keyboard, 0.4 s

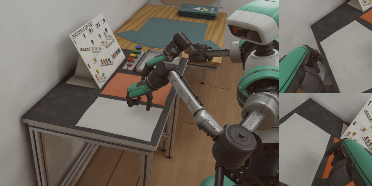R 83 631 1193, -3 99 -13, -96 0 28, 36, tips 15 12 124, 15 82 125, 6 44 74, -10 40 66, -21 39 60. L 26 631 998, 5 99 14, 96 0 -29, 35, tips 15 -12 125, 15 -82 125, 6 -43 74, -10 -40 66, -21 -39 60. Base. Camera 772, 2 50 87, 100 -4 0

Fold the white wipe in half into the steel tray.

R> a48 f35 w13 L> a49 f35 w14 x1
